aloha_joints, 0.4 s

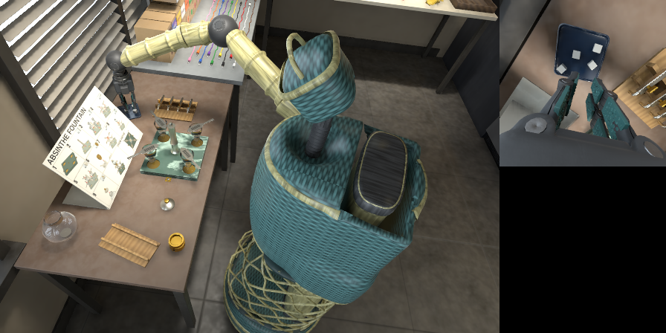R joints 110 26 43 66 125 66 72, 950 -267 853, 0 0 -100, -73 -68 0, 25. Torso joints 570. Base. Camera 34 593 1869, 19 -59 -78, -92 -39 7
[1.922, 0.451, 0.756, 1.145, 2.174, 1.156, 1.257, 0.22, 0.570, 0.000, 0.000, 0.000]

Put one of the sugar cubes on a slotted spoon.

[1.880, 0.415, 0.671, 1.079, 2.257, 1.094, 1.684, 0.22, 0.571, 0.000, 0.000, 0.000]
